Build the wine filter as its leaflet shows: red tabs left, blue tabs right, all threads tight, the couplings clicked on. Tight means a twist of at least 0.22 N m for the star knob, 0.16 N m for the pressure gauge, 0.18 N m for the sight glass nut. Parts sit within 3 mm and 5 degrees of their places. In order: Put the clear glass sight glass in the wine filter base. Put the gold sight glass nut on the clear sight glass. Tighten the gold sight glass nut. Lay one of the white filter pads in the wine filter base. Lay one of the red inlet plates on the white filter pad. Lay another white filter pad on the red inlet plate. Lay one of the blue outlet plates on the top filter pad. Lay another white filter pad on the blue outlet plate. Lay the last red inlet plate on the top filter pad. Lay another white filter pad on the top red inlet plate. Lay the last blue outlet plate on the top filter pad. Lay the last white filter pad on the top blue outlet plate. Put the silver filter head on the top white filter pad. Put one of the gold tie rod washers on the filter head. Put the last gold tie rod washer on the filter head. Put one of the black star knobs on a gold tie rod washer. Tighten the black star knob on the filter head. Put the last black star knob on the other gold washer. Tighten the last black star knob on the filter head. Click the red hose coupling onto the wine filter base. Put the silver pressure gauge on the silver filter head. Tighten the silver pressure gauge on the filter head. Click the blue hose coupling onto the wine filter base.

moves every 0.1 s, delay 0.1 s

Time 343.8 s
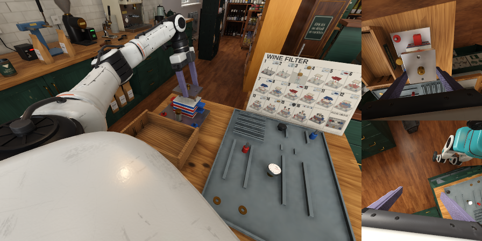C542 R621525188500600500442500581128e577492137 L513590404526596486549500587094e454542354 E554541

L499498500
hold
L499501500
L499505501
L500506500
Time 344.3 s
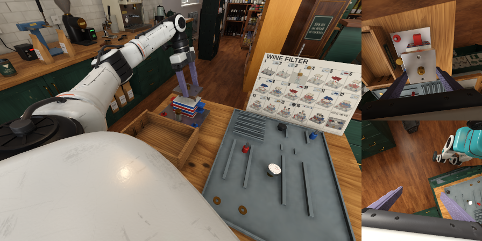C542 R621525188500600500442500581128e577492137 L513590404526596486549500587094e454542354 E554541

L500504500
L500503500
L500503500
hold
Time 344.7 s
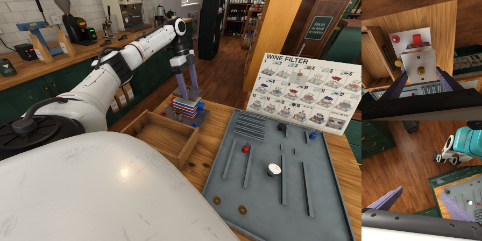C542 R621525188500600500442500581128e577492137 L513593404526596486549500587094e453543354 E554541

hold
L500498499
L500498499
L500499499
